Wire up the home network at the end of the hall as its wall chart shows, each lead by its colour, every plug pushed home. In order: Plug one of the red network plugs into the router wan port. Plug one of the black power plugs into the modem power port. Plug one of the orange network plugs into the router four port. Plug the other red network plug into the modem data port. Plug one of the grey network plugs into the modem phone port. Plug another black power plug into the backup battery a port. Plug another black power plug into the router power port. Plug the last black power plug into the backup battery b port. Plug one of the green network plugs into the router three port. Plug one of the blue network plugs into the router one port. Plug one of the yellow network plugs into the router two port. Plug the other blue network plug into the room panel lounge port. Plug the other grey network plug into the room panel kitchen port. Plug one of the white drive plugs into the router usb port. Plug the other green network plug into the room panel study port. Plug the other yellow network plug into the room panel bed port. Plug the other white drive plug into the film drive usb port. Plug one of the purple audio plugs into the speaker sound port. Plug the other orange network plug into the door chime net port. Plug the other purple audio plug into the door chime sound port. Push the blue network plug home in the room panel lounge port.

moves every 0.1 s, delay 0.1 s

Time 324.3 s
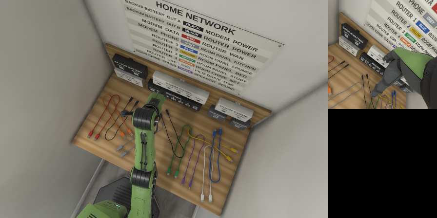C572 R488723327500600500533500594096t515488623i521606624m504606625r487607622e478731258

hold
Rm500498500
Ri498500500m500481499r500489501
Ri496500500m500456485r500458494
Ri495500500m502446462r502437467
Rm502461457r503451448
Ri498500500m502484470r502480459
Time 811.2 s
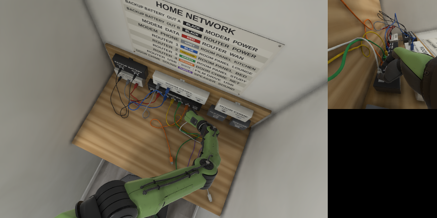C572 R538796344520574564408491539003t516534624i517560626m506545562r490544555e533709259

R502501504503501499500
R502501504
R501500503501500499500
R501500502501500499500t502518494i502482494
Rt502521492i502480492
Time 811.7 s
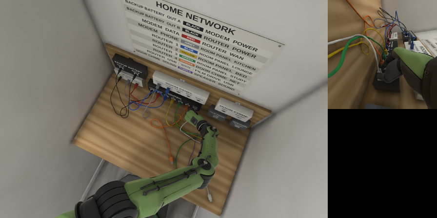C572 R539797345521571567408491539003t517534624i518559626m506545562r490544555e531712260

Rt502523491i502477490
Rt503527489i503473488
R501499503t503529487i502470485
R501499504501500499500t504529487i501470485
R501499505t505529487
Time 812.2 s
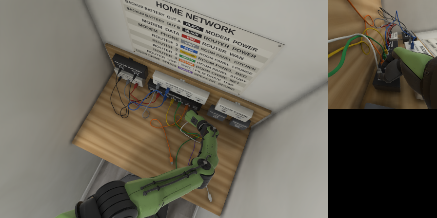C572 R539797345522571567408491539002t515535624i517559626m506545562r490544555e531712260

Ri504471486
hold
R502500505
hold
hold
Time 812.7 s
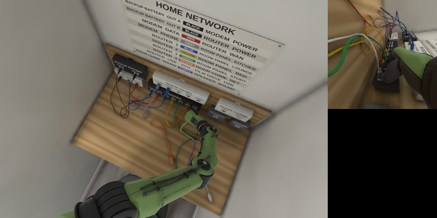C572 R539797346522571567408491539002t516535624i516559626m506545562r490544555e531712260

R500498500497500501500
R498497495494499503500
R498499495
Rt503522492i504478491
R498499498t501514495i502486495
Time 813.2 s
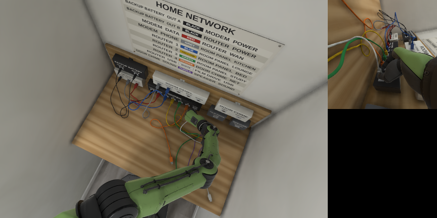C572 R539797344520575564408491539003t517535624i516559626m506545562r490544555e533709260

hold
hold
R501501501501498496500
R501501501502496493500
R500500500502497495500
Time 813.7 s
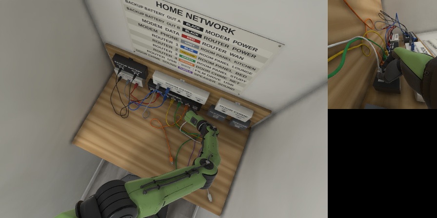C572 R538796344521573565407495536003t517534624i515560626m506545562r490544555e534709259

hold
hold
hold
R501501501502499498500
R501502502503498497500t500514496
R501502503504499498500
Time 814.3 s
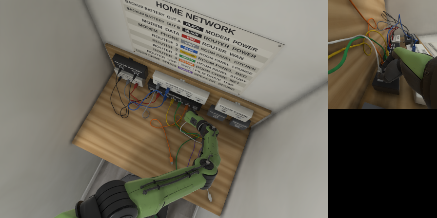C572 R539797344522570568406497534003t517534624i515560626m506545562r490544555e533710259

R501501504503500499500
R502501504502500499500
R502501505502500498500t500515495i503483494
Rt500518493i504480492
Rt499521492i504478491
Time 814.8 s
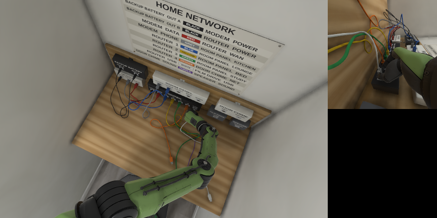C572 R539797346524566571406498534003t518534624i516560626m506545562r490544555e531712260

R501500503500500500500t500524490i504475489
Rt500526489i504472487
Rt501529487i506470485
hold
hold
R502500505501500499500
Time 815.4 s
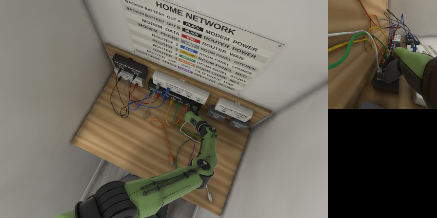C572 R539797346524566571406498534002t517535624i516559626m506545562r490544555e531713260

hold
R501500505501501500500
hold
Rt500528488
hold
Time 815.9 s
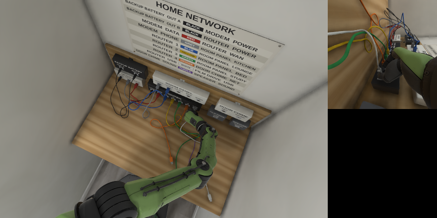C572 R539797346525565572406498535002t518535624i516559626m506545562r490544555e530713260

hold
R503497505t500532485i507465482
R503496506t501535482i508463479
R503497507t501536481i508462478
R503498506501500499500
hold
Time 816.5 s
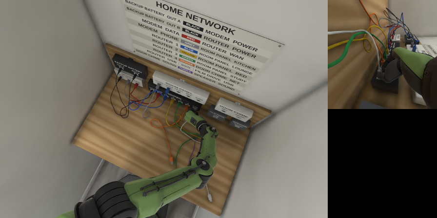C572 R540797347525565572406498535002t518536624i516560626m506545562r490544555e530713260

R502499506
hold
hold
R504500507501500499500
R505500508502501498500t500535482
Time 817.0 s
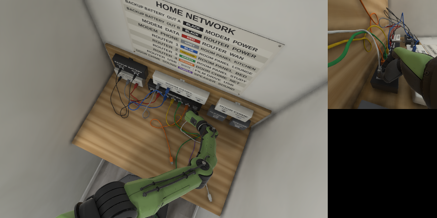C572 R540797347525565572406498534001t518536624i516560626m506545562r490544555e530713260

R505501508
R504500506502500499500
Rt503535482
hold
hold
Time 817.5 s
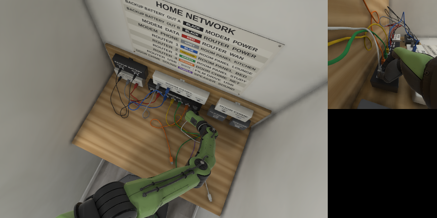C572 R540797347526562574406498534001t518536624i516560626m506545562r490544555e529715261

R503499506t501527487i505469485
R502499506t500510497i502489497
R502499506t500499500i500501500
Rt499498500i499502500
Rt499497500i499503500
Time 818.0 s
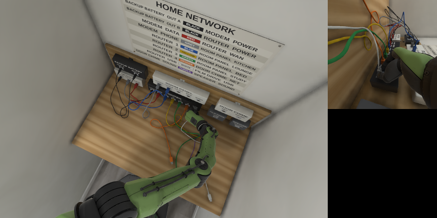C572 R541797348526562574406498534004t519534624i517562626m506545562r490544555e529714261

Rt499497500i499503500
Rt497494500i499504499m500499505r500498504
Rt496494501i499504499m500498507r500499505
Rt495494501i499501500m500497506r500499505
R501498500500499500500t494495501m500500505r500499505
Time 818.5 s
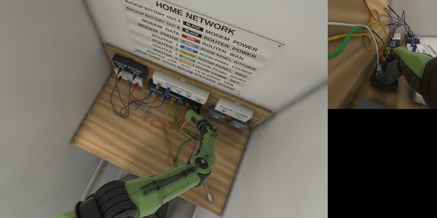C572 R541797349526562574406498535009t519531624i515566625m506544567r490542559e529714262

R500493496498496502500t494494501m500500505r500499505
R500486491496493503500t493494501m500501504r500499504
R497480483494488506500i500499499
R493474476493483509500t500501500r500499501
R485465474492478511500t502503500
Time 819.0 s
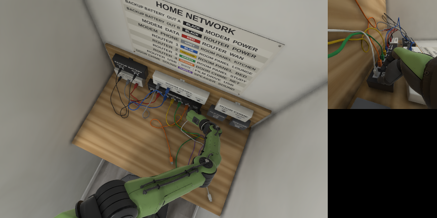C572 R540792345516567572403495525015t512525625i515566626m507543573r490541565e534708261

R477458476490474512500t503503499m500500501
R466455481486473511500
R457456486482473509500t501501500
R451459489479475507500
R448461490477477505500
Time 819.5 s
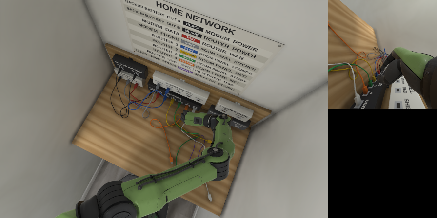C572 R522770333470582549405476481012t515528624i515565625m507543574r490540566e541682272

R446464489476478502500
R445465488475479500500
R444466488474480497500
R443466487474481493500
R443467486475482489500
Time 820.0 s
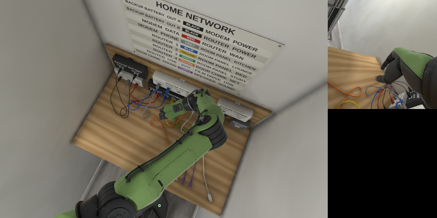C572 R497754326461592501415464462011t515528625i515565625m507543574r490540566e532665291

R443466484476483486500
R444466484478484482500
R448466483482485479500
R454469483486487478500
R464474486491491480500
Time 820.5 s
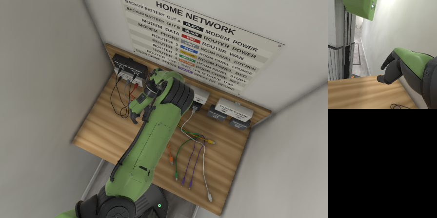C572 R468736316496589455418471450011t515528625i515565625m507543574r490540566e503646312

R480484491495495488500
hold
hold
hold
hold
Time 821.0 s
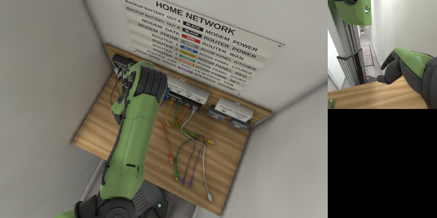C572 R460729312517584448418482445011t515528625i515565625m507543574r490540566e489638315

hold
B499500497
B496500488
B492500473
B487500458
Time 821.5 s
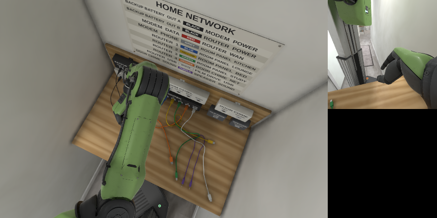C572 R462729311516584447417482447011t515528625i515565625m507543574r490540566e494638312

B483501445
R502500498 B480501436
B478501429
B477502426
B477502424
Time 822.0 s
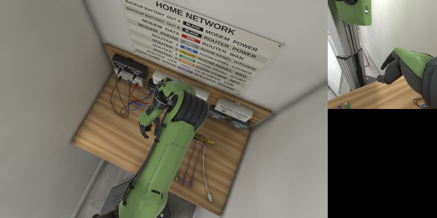C572 R488729297505584446408482464011t515528625i515565625m507543574r490540566e517638293

B477502426
B478501432
R499499500 B480501440
B484501449
B488501461
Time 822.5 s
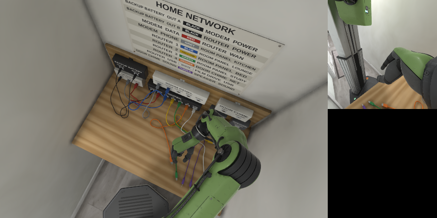C572 R519729268489584446402482491011t515528625i515565625m507543574r490540566e547638254

B493500476
B497500490
R498500503
R498500502
hold
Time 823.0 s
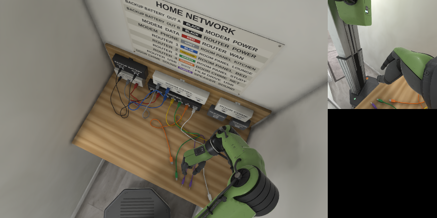C572 R524729261486584447402482497011t515528625i515565625m507543574r490540566e551638248

hold
hold
hold
hold
hold
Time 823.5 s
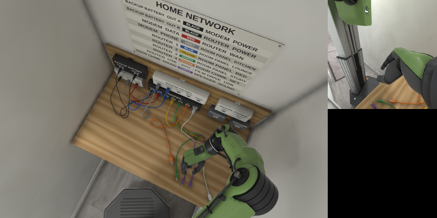C572 R524729261486584447402482497011t515528625i515565625m507543574r490540566e551638248

R500502500
R500506500e500506500
R500511500e500512500
R499515501e500516500
R499519501e500519500
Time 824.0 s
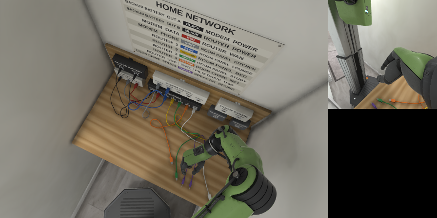C572 R524733261486584447402482497011t515528625i515565625m507543574r490540566e551643248

R500523500e500522500
R500526500e500524501
R500528500e499524502
R499527500e499524501
R499525501e500523501
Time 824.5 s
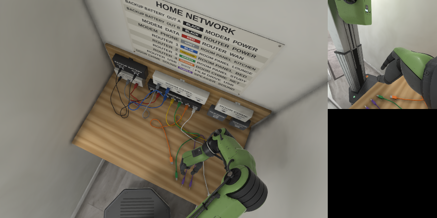C572 R524745261487584447402482497011t515528625i515565625m507543574r490540566e550653249

R499523501e500522500
R499522501e500522500
R500522501e500522500
R500525501e500523500
R500525501e500523501
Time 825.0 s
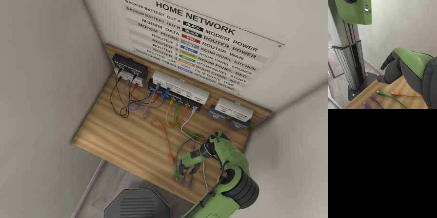C572 R524757261487584447402483496011t515528625i515565625m507543574r490540566e550665249

R499524501e500523500
R499523501e500522500
R499523501e500523500
R499523501e500523500
R499523501e500522500
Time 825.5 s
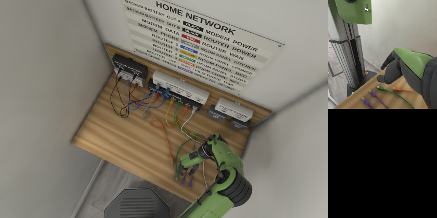C572 R524770261487584447402483497011t515528625i515565625m507543574r490540566e550678249

R499524501e500523500
R500524501e500523500
R500523501e500523500
R499524501e500523500
R499524501e500523500
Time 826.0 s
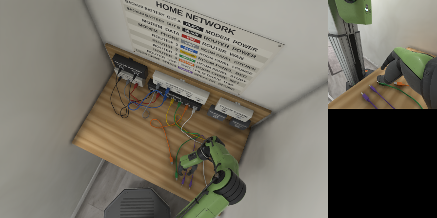C572 R524784261487584447402483496011t515528625i515565625m507543574r490540566e550693249

R499523501e500522500
R500522501e500522500
R500519501e500521499
R499516501e501518498
R499511500e500513499
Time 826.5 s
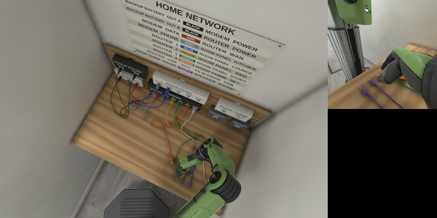C572 R524795261487584447402482497011t515528625i515565625m507543574r490540566e550705248

R500506500e500506500
hold
R500501499
hold
hold
hold
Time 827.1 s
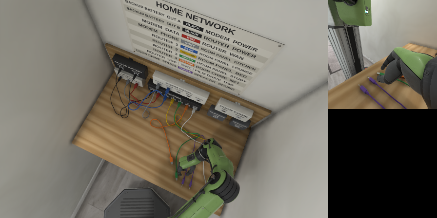C572 R524797261486584447402482497011t515528625i515565625m507543574r490540566e551706248

R492500505502498496500
R484499510503497492500
R478500510504499490500
R477503507505501489500
R485510501504501493500
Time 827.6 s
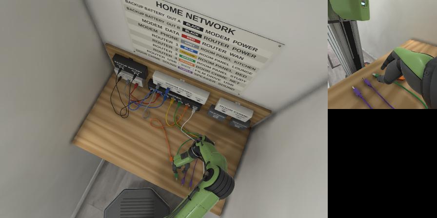C572 R518797265497587451400493494011t515528625i515565625m507543574r490540566e545702251

R495516496503501497500
R500517495503501499500
R500513495
R499507497502500500500
hold
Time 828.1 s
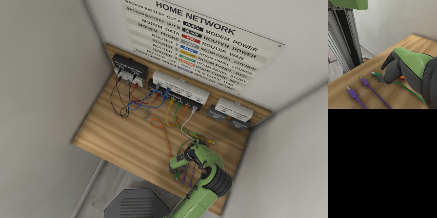C572 R515804263501589455400499495011t515528625i515565625m507543574r490540566e543702253

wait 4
R501500500
hold
hold
hold
R499507498502502499500
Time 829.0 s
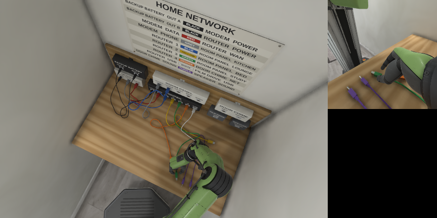C572 R515805263501590455400498495011t515528625i515565625m507543574r490540566e544702253

R499513496503504499500
R500513495503503499500
R500510497503501500500
R499507499503500500500
R499505499
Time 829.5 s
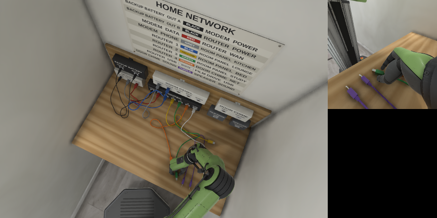C572 R515810262500591459400499499011t515528625i515565625m507543574r490540566e546704252

R500503499501500500500
R500501500
hold
Rt500504500i500497500
Rt500505500i501496500
Rt499506500
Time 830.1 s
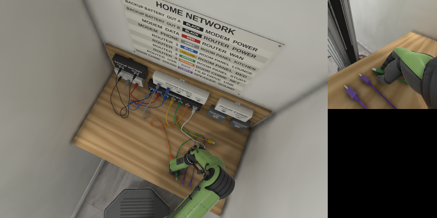C572 R515811262500592461400500499010t516529625i515564625m507543574r490540566e546704252

Rt499506499i500496500
Rt499506499i500496500
Rt499506499i500496500
Rt499501500i500501500
Rt500511497i502490497m500500498r500500499
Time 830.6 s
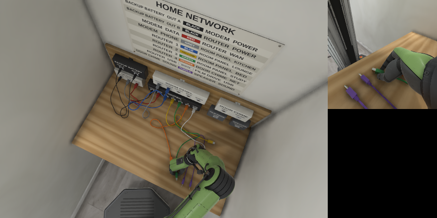C572 R515811262500592461400500499003t516534625i516560626m507544574r490540566e546704252

Rt502521492i504479492m500500497r500500497
Rt503529487i505473487m500500497
Rm500500497r500500497
Rt501521492i502479491m500500497r500500497
Rt501513496i502487496m500500497
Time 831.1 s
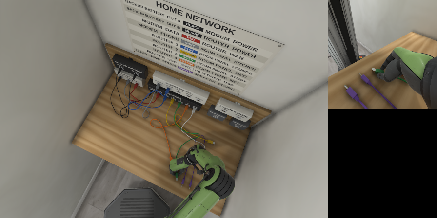C572 R515811262500592461400500499000t516536624i518558625m507544570r490540561e546705252

Rt501512496m500500497r500500497
Ri499487495m500500497
Ri501486494m500500497r500501497
R500495501498500500500i501486495m500500497
R500487502496500501500t502513496i501487495m500500497r500501498
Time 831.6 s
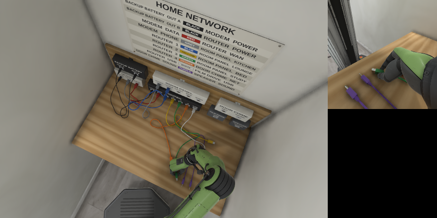C572 R515810262500592460400500499000t515536624i517558625m507544565r490541557e546704252

R500478505495500502500m500501498r500501499
R500470506495499503500r500501499
R500470508502494507500
R500476509513489511500t502514495r500501499
R500482511519488512500t502516495i502485495
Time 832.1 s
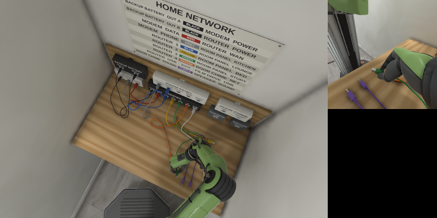C572 R515797266494593463401490490001t516536624i516558625m507545563r490543556e547698248

R501486512520490510500t502513496i502487496
R501492509514494506500
R501497504506497503500i502487495
hold
hold
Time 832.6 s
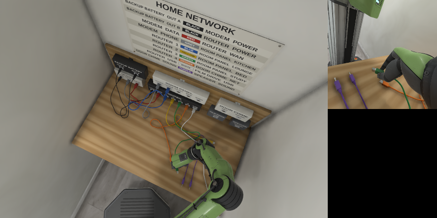C572 R515793270487597481404482477001t516536624i516558625m507545563r490543555e550696244

hold
B500500503
B500500515
B500500533
R499500501 B500500550
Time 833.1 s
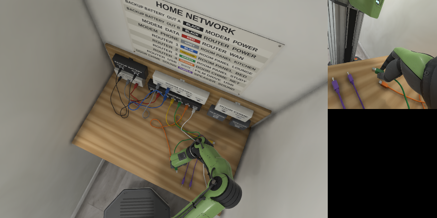C572 R512794272487597480405482475001t517536624i516558625m507545563r490543555e549697245

R498499501500500499500 B500500560
B500500563
B500500558
B500500545
B500500528
